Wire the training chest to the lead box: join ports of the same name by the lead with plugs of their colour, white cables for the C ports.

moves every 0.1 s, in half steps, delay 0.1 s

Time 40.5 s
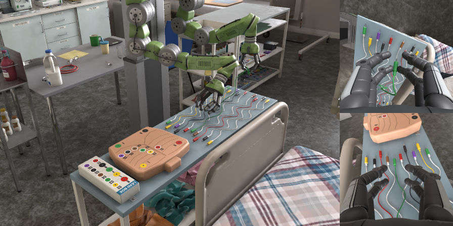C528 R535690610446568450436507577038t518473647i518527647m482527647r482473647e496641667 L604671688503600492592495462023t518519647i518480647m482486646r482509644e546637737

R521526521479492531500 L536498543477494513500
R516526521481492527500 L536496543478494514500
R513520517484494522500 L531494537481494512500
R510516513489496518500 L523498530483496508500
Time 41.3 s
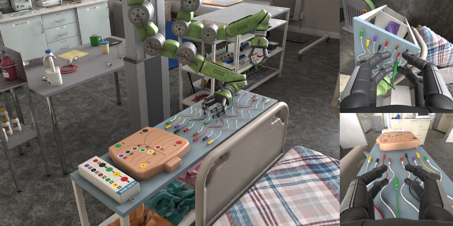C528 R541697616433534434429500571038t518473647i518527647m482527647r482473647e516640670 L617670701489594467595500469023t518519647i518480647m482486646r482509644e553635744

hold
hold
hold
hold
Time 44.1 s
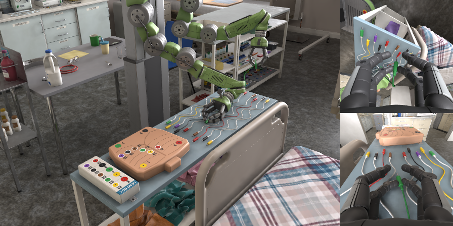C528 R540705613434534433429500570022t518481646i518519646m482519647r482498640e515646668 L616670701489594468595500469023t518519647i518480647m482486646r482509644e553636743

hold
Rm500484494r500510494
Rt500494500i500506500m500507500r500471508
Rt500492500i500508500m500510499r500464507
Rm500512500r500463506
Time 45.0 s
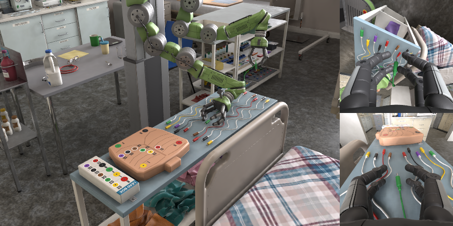C528 R540705613434534433429500570038t518473646i518527646m482532646r482465647e515646668 L616670701489594468595500469023t518519647i518480647m482486646r482509644e553636743

Rm500500501r500505500
R496498501m500498501r500506500
Rm500497501r500506500
R496494501m500497500r500505499
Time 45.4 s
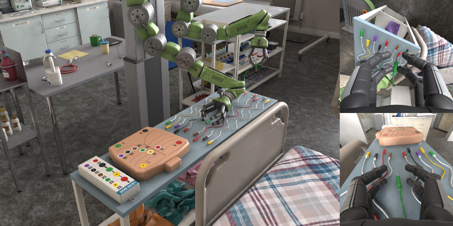C528 R540705613434534433429500570038t518473646i518527646m482531647r482471647e515646668 L616670701489594468595500469023t518519647i518480647m482486646r482509644e553636743

R497486500m500497500
R500474510m500497500r500501500
R501464524
R501468527
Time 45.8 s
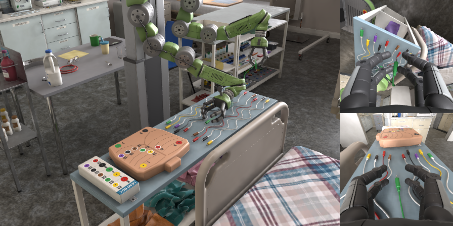C528 R540701614434534433429500570038t518473646i518527646m482528647r482473647e514645669 L616670701489594468595500469023t518519647i518480647m482486646r482509644e553636743

R501478517
R498488507500500500500
hold
hold
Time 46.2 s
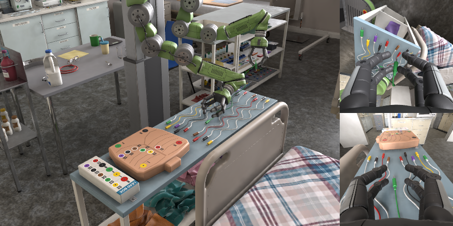C528 R541697618434535433429500570038t518473646i518527646m482527647r482473647e513642671 L616670701489594468595500469023t518519647i518480647m482486646r482509644e553636743

hold
hold
hold
R496508491507492492500t500504500i500496500m500496500r500504500
R492518483515482486500t500509500i500491500m500494500r500506500
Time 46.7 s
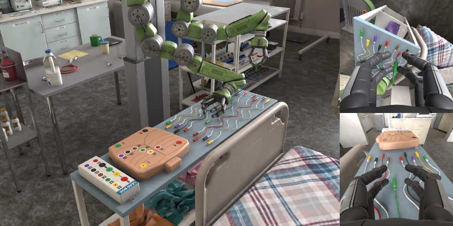C528 R541698617435535433428500569038t518473646i518527646m482527647r482473647e511644671 L616670701489594468595500469023t518519647i518480647m482486646r482509644e553636744

R488516484516484488500t500510500i500490500
R492510489511488492500t500505500i500495500m500494500r500506500
R496506495t500503500i500496500m500494500r500506500
R499506498t500507497i500490496m500488496r500512496
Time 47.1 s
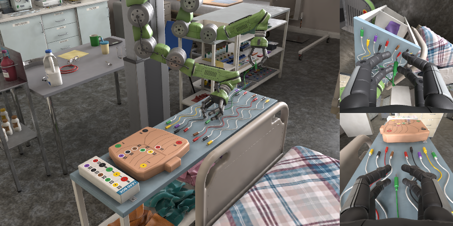C528 R540701614446547430421500561019t518483646i518518646m482520647r482480647e502648672 L616670701489594468595500469023t518519647i518480647m482486646r482509644e553636743

R500506500t500501500i500499500m500498500r500502500
R498508501
R496512501i500504502
R496514501499500498500
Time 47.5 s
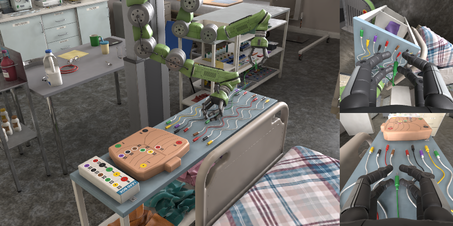C528 R540703614446547430421500561014t518485646i518515646m482515646r482485646e502649672 L616670701489594468595500469023t518519647i518480647m482486646r482509644e553636743

R497512500
hold
R497502500
hold
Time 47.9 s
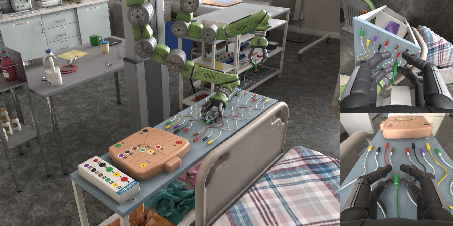C528 R540705614446547430421500561016t518484646i518516647m482517647r482484647e503650672 L616670701489594468595500469023t518519647i518480647m482486646r482509644e553636743

Rm500499500
hold
Rt500497500i500503500m500491500r500509500
Rm500479491r500521491
R497502500t500497500m500480491r500519491
Rm499485491
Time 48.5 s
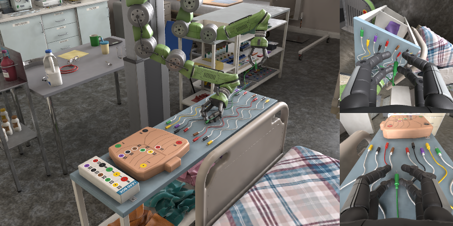C528 R540705614446547430421500561021t518481646i518519647m482512646r482490646e502650672 L616670701489594468595500469023t518519647i518480647m482486646r482509644e553636743

hold
Rm499486493
Rm499486494
Rm499486494
Rm499486494
Rm499486494
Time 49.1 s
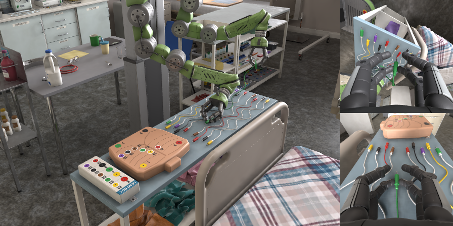C528 R540706614446547430421500561023t518480646i518519647m482512645r482490645e502650672 L616670701489594468595500469023t518519647i518480647m482486646r482509644e553636743

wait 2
R496472498505502494500 L491498492
R492444496513506485500 L485498484
R487436493523512470500 L479498479e494512495
R482442486531516459500 L477496477
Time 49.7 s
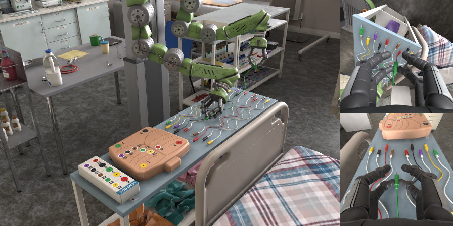C528 R539698614448556435423503564023t518480646i518519647m482512645r482490645e499648671 L615670699489594468595500469023t518519647i518480647m482486646r482509644e552636743

R479444483538520451500 L476498475
R479444483543522447500 L477498473
R481446485542522446500 L477498473
R482448486542522446500 L478498474
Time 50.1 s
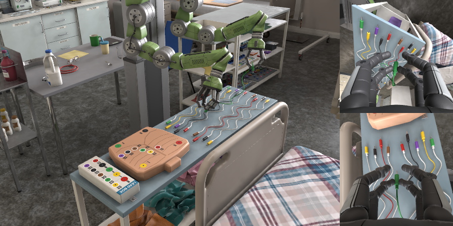C528 R536687611469588463436510576023t518480646i518519647m482512645r482490645e488644668 L610670693489594468595500469023t518519647i518480647m482486646r482509644e550638742

R480448487543520447500 L480498477497500500500
R482450489541520448500 L481496479
R483454491538520451500e469490479 L482498483
R484458492535518453500e469492483 L486500485
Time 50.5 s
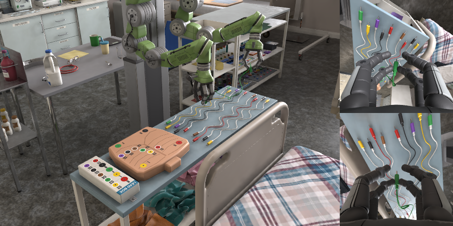C528 R533675609510600499454506589023t518480646i518519647m482512645r482490645e477641662 L605670687489594467595500469023t518519647i518480647m482486646r482509644e548638741

R488466494529514463500e476500485 L489500488
R493478498522510473500 L490500490
R497486500512506486500 L494498495
R498496501504502495500
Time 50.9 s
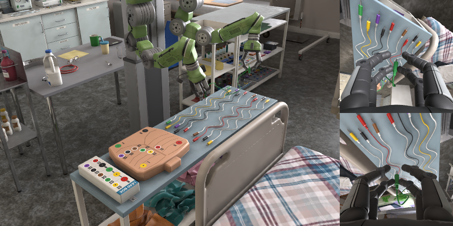C528 R532670608532594513463500593023t518480646i518519647m482512645r482490645e474642659 L603670685489594467595500469023t518519647i518480647m482486646r482509644e547639741

hold
hold
hold
R498498501
